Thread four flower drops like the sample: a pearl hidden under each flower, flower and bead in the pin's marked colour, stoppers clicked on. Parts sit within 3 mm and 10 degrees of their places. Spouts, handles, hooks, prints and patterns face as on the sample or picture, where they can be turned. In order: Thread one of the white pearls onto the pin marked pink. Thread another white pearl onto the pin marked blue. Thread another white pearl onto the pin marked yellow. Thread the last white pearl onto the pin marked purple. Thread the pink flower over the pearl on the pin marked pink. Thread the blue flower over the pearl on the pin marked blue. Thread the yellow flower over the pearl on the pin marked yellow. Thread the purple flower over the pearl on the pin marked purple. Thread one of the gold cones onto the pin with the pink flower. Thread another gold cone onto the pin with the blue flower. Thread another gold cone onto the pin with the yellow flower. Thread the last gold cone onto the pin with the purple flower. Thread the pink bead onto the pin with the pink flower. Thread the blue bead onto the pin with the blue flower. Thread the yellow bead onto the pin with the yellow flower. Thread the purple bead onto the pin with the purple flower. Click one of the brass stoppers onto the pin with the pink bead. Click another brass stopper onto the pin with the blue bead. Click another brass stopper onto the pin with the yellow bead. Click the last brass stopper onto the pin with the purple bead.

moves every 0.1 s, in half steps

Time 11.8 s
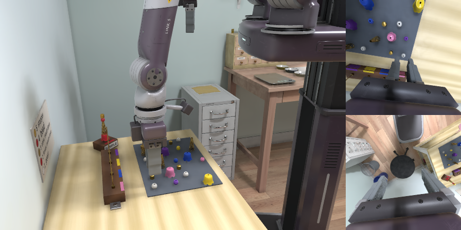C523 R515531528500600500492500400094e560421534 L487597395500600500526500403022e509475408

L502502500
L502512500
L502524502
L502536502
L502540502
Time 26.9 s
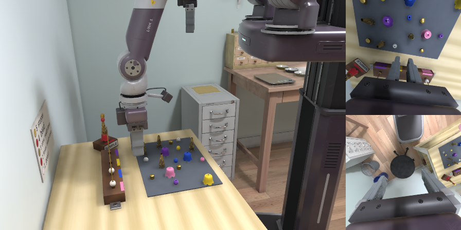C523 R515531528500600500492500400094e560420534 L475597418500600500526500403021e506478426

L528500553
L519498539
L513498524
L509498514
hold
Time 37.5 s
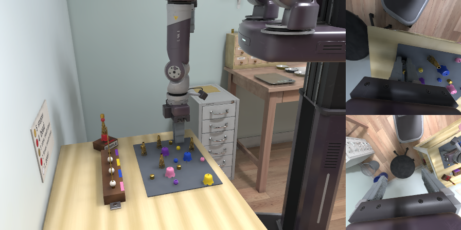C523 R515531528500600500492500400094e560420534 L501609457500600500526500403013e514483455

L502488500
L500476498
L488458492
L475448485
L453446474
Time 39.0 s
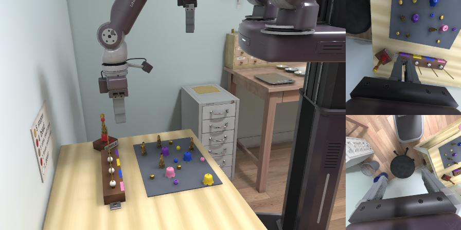C523 R515531528500600500492500400094e560420534 L459580433501600500526500403013e506472437

L457496476
L473500485
L484498493
L494498496
hold
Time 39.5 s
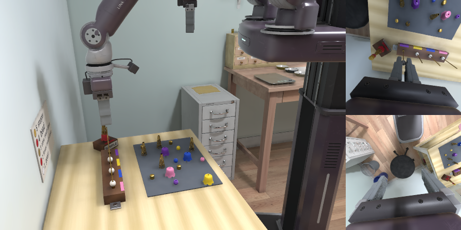C523 R515531528500600500492500400094e560420534 L452580429500600500526500403013e503476435

hold
hold
L502502502
L502506502
L502508500
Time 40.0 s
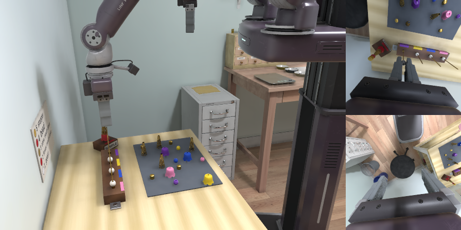C523 R515531528500600500492500400094e560420534 L452581429500600500526500403013e503477435

L502508500
L502510500
L502510502
L502512500
L502518500
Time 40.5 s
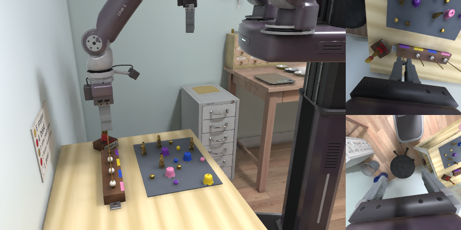C523 R515531528500600500492500400094e560420534 L452584429500600500526500403013e503479435

L502532500
L502544502
L502550502
L502550500
L502544500
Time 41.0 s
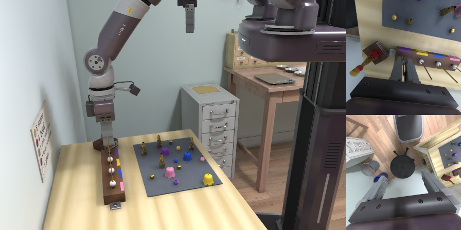C523 R515531528500600500492500400094e560420534 L452595429501600500526500403013e501489435

L502536500
L502524500
L502514500
hold
hold
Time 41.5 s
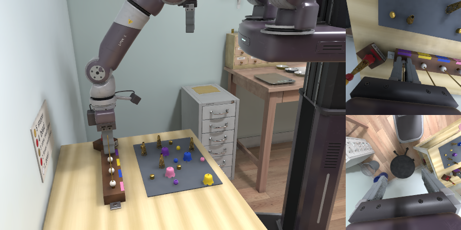C523 R515531528500600500492500400094e560420534 L452602428500600500526500403013e500494435

hold
hold
L502498502500500500508
hold
L502498500500500500509
L510494502
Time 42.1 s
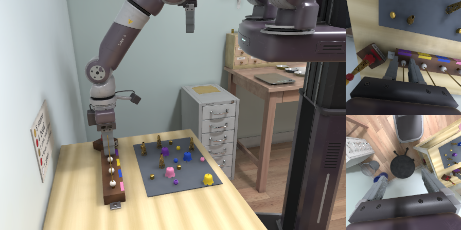C523 R515531528500600500492500400094e560420534 L452602429500600500526500403030e500494435

L520488505
L540478507
L560472504
L580476485500504500500
L589486463500508500500
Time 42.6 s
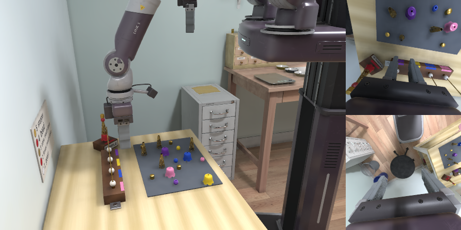C523 R515531528500600500492500400094e560420534 L466597427500600500524500403030e504483434

L592494449500512500500
L596498440500514498500
L592498443500514498500
L584498449500514498500
L573498457500510498500
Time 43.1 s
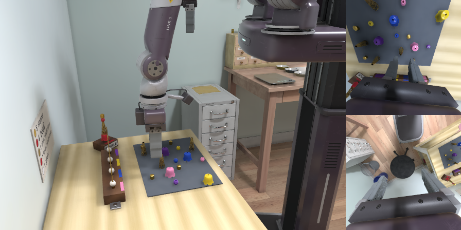C523 R515531528500600500492500400094e560420534 L488597414500600500513500401030e513475424

L559500466500506498500e527492471
L539498475e521496481
L527498483
L514498491
hold
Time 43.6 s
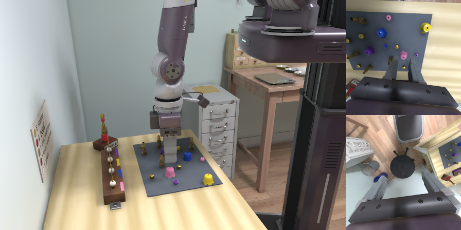C523 R515531528500600500492500400094e560421534 L496597409500600500511500401030e517474419

hold
L502498502
hold
hold
L502498502
hold
L502498502
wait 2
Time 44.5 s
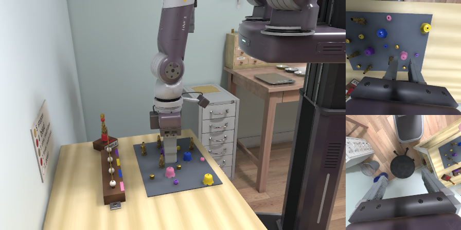C523 R515531528500600500492500400094e560421534 L496597409500600500511500401030e517474419

L502510500
L502522500
L502534500
L502538500
L502532500
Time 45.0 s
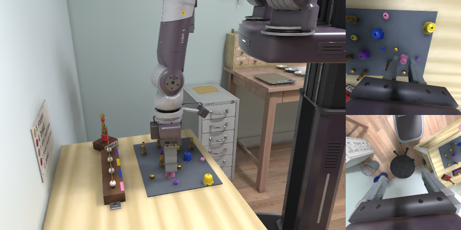C523 R515531528500600500492500400094e560421534 L496604409501600500511500401030e515480418

L502520500
hold
L502500502
hold
L502498502500500502487
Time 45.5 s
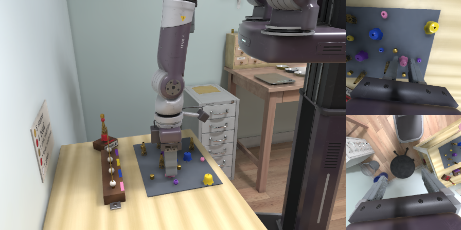C523 R515531528500600500492500400094e560421534 L496606409500600500511500401027e515482418

hold
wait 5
L500498500
hold
L500498500
hold
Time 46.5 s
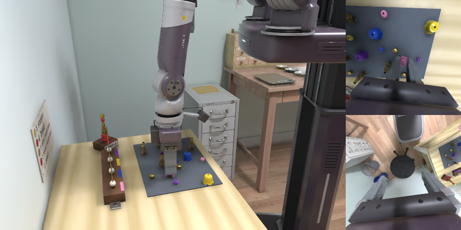C523 R515531528500600500492500400094e560421534 L496606409500600500511500401020e515482418

hold
hold
L502486500
L498470500
L486450493500498500500
L471436483500494498500
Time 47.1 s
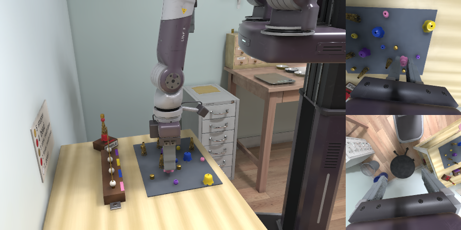C523 R515531528500600500492500400094e560421534 L495602408500600500511500401020e516478418

L451428468500486498500
L436430458500478500500
L426430453500470500500
L424434453500468500500
L428444455500470500500
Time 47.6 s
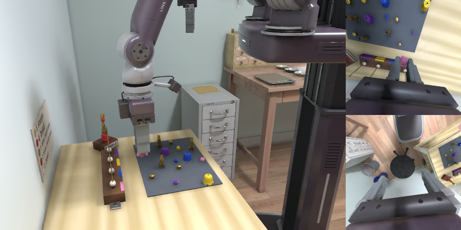C523 R515531528500600500492500400094e560421534 L478583397500600500531500405020e515470415

L434456458498476500500
L445474466498482500500
L455490472500488502500
L469498479500494502500
L482500487
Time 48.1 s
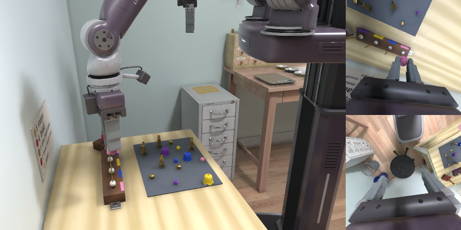C523 R515531528500600500492500400094e560421534 L465577389500600500545500411020e511474412

L492498496
hold
hold
hold
L502504502
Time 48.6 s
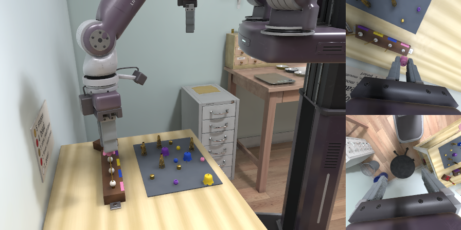C523 R515531528500600500492500400094e560421534 L463577388500600500545500411020e510475412

L502514502
L502526504
L502536502
L504544502
L502544502
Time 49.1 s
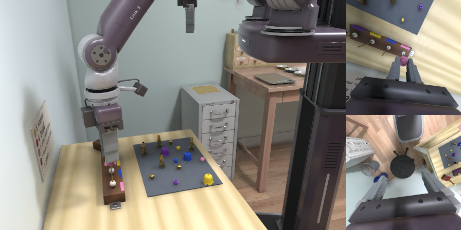C523 R515531528500600500492500400094e560421534 L464585388500600500545500411020e509481411

L502544502
L502544502
L502544502
L502538502
L502528502
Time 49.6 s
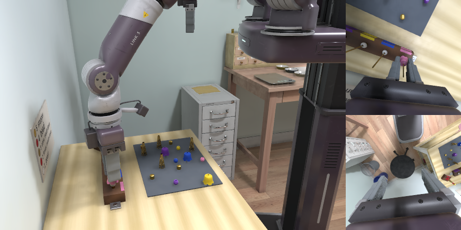C523 R515531528500600500492500400094e560421534 L463596388500600500545500411020e507490410

L502516500
L502506502
L502500502
hold
hold
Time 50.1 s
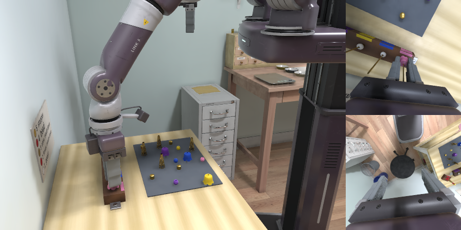C523 R515531528500600500492500400094e560421534 L463600388500600500545500411020e507493410

L502498502500500500510
L502498502500500500509
hold
L502496500
L506494504
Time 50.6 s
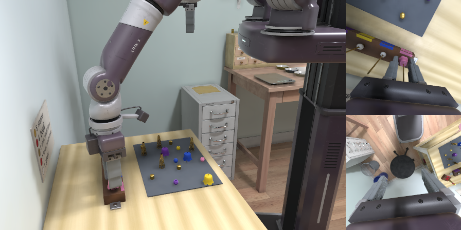C523 R515531528500600500492500400094e560421534 L464600388500600500545500411029e507493410

L516488507
L533480519
L551472530
L568476548500502500500
L578486563500506500500
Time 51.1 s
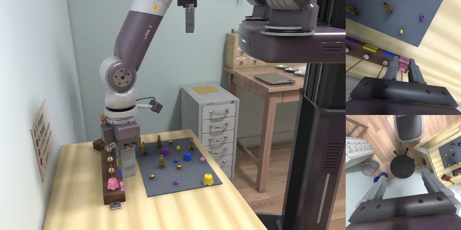C523 R515531528500600500492500400094e560421534 L473595394500600500545500410029e510482413

L581496575500510500500
L581502579500514498500
L581504579500516498500
L581502579500516498500
L577502573502516500500
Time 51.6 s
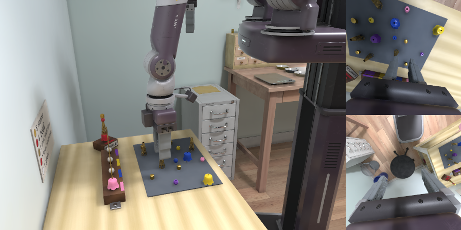C523 R515531528500600500492500400094e560421534 L493596414500600499534499406029e515473423

Re500498500 L568502566502514500500e519488537
L558502556500510500500
L546500544500506498500
Re500498500 L535500533e513498522
L523500521e512498514
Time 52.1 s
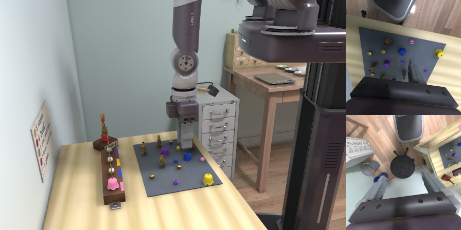C523 R515531528500600500492500400094e560421534 L506597427500600499526499403029e520471431

L512500512e508500508
L506500506e502500502
Le500498500
hold
hold
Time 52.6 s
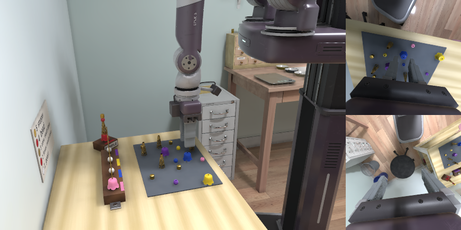C523 R515531528500600500492500400094e560421534 L508597429500600500526500404029e521471432

L502512500
Re500498500 L502524500e500526498
Re500498500 L502534500e504536500
Re500498500 L502538500e506540500
Re500498500 L502532500e506534500
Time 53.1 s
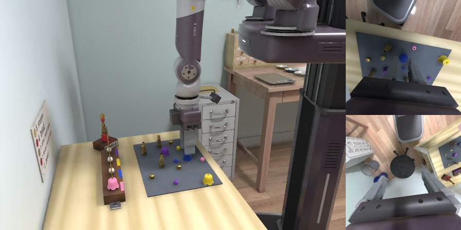C523 R515531528500600500492500400094e560421534 L508604429501600500526500403029e521478432

Re498498500 L502520500500500502500e506522500
hold
hold
hold
L502498502500500500488
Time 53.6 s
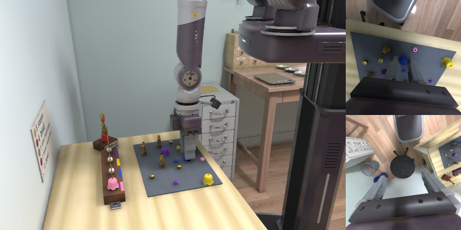C523 R515531528500600500492500400094e560421534 L508606429500600500526500403029e521481432

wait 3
L502498500500500500496
hold
hold
L500486500
L498470498
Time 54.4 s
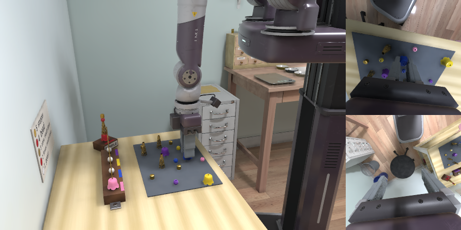C523 R515531528500600500492500400094e560421534 L508606429500600500526500403021e522480432

L482452491
L465442479
L439442466
L420448455500502500500
L410450449
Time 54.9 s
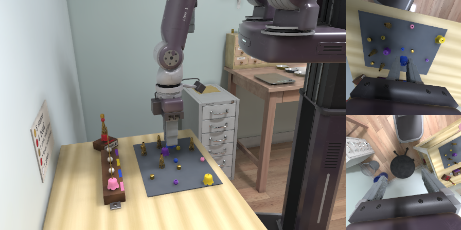C523 R515531528500600500492500400094e560421534 L494591421500600500525500403021e522471429

L406448449
L408448449500502500500
L412450451
L416456453
L422466457498502502500
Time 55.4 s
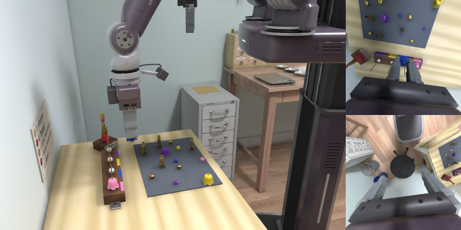C523 R515531528500600500492500400094e560420534 L470579408501600501524500403021e516470424

L435480464
L449492472
L465498479
L480500489
L492498496
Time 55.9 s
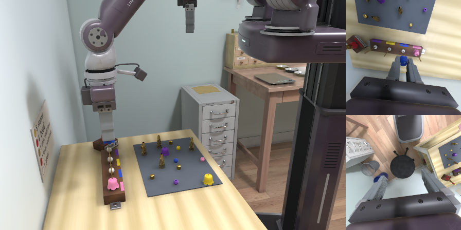C523 R515531528500600500492500400094e560420534 L460578401500600500524500403021e510476420

hold
hold
L500504502
L500514500
L500526500
L500536500
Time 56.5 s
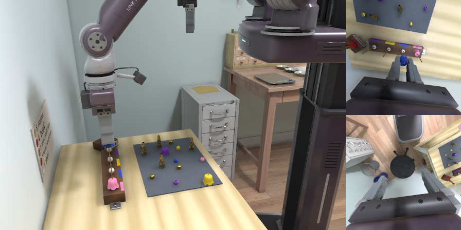C523 R515531528500600500492500400094e560420534 L459581401500600500524500403021e509479420

L502544502
L502546502
L502546502
L502544502
L502542502
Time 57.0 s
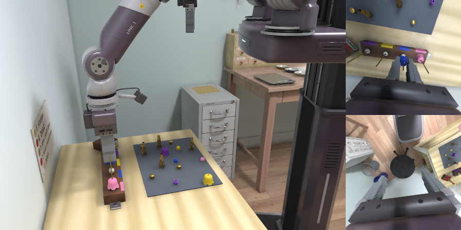C523 R515531528500600500492500400094e560420534 L459593401500600500524500403021e507488419

L502538500
L502528502
L502516502
L502506502
hold
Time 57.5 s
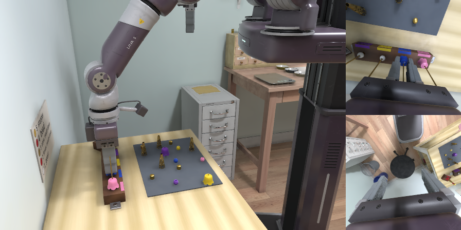C523 R515531528500600500492500400094e560420534 L459600401500600500524500403021e506494419

hold
hold
L502496500500500500510
L502498500500500500508
hold
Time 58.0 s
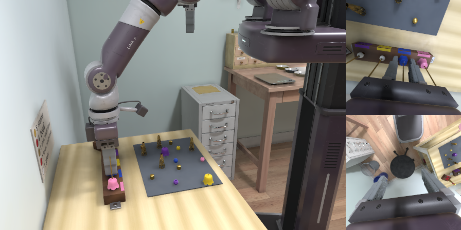C523 R515531528500600500492500400094e560420534 L459600401500600500524500403029e506494419

L502498502
L506494504
L516488505
L536480507
L560472510
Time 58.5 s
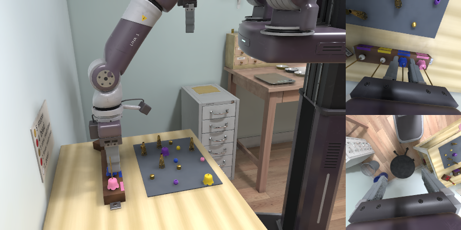C523 R515531528500600500492500400094e560420534 L463598402500600500524500403029e508490419

L584476509e542446504
L600486502
L610496496500498498500
L612502492
L612504492
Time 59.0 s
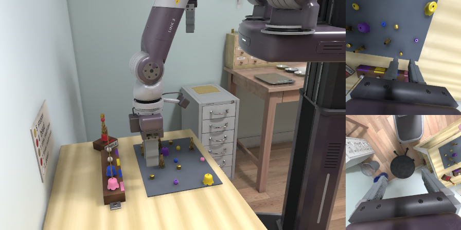C523 R515531528500600500492500400094e559420534 L487595402500600500525500403029e519478418

L612504494500498500500
L606502494
L596500495500498498500
L582500495
L566502496
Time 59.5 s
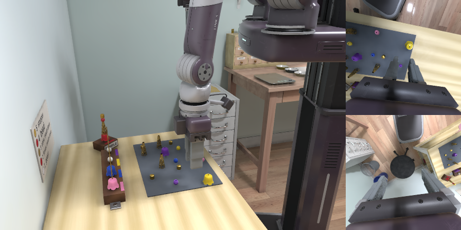C523 R515531528500600500492500400094e559420534 L512596401500600500526500403029e530473413

L548502498
L532500499
L518498499
hold
hold
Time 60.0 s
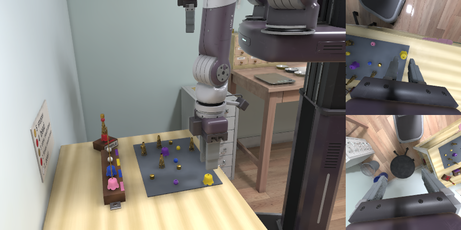C523 R515531528500600500492500400094e559420534 L520597400500600500526500403029e533472412

hold
L502510500
L502524500
L502536500
L502540502
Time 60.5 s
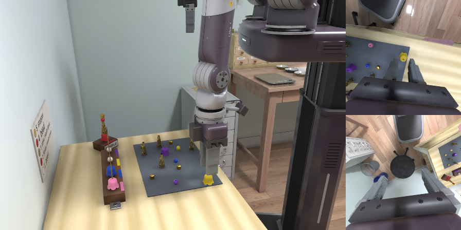C523 R515531528500600500492500400094e559420534 L520601400500600500526500403029e532476411

L502532502
L502518502
L502506500
hold
hold
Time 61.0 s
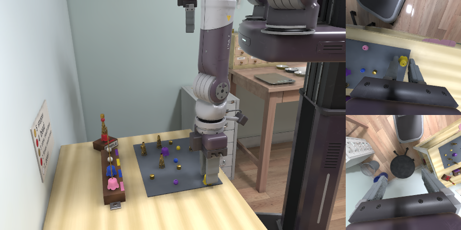C523 R515531528500600500492500400094e559420534 L520606400500600500526500403029e531481410

L500498502500500500488
hold
hold
L502498500
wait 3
L500486502
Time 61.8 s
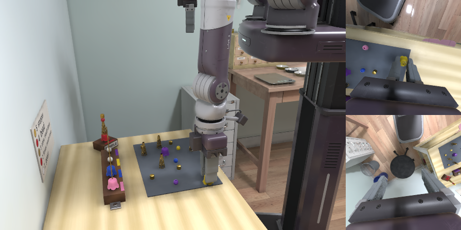C523 R515531528500600500492500400094e559420534 L520606400500600500526500403020e531481410

L496470502
L482454507
L462446511
L435448516
L413454523
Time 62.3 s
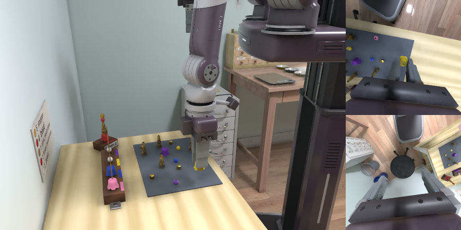C523 R515531528500600500492500400094e559420534 L514597402500600499526499403020e529472414

L399458526
L395458526502502502500
Re500500498 L395456526e471496531
L395456526500502502500
L397456526
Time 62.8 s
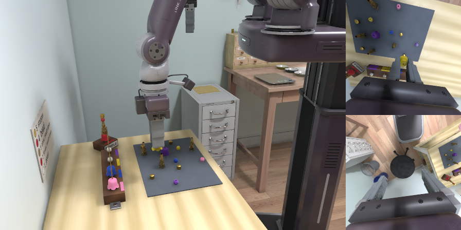C523 R515531528500600500492500400094e559420534 L485585408500600500525499403020e521469423

L399458526
L407466523
L413474523502502502500
L429486519
L444496514
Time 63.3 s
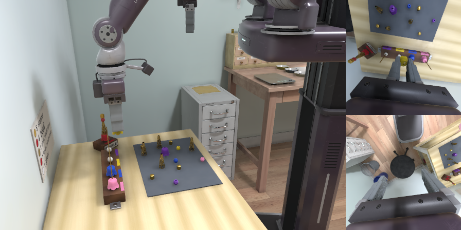C523 R515531528500600500492500400094e560420534 L462577414500600500524500403020e511473427

L462500509
L478498507
L492498504
hold
hold
